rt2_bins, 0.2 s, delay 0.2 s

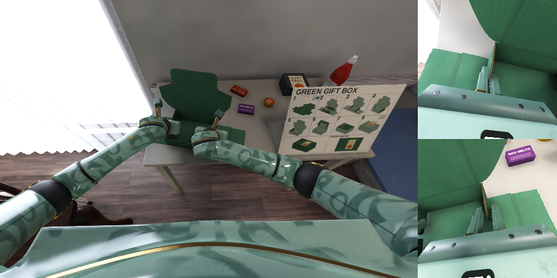R 507 -34 38, 70 -17 -69, -23 -97 1, 19. L 555 141 21, 66 -13 -74, -20 -98 -1, 2. Base. Camera 147 -3 584, 50 -1 -87, -2 -100 0

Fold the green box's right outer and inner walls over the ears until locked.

0 119 126 147 134 150 129 174 128 128 128 128 128 128 255 128 128 128
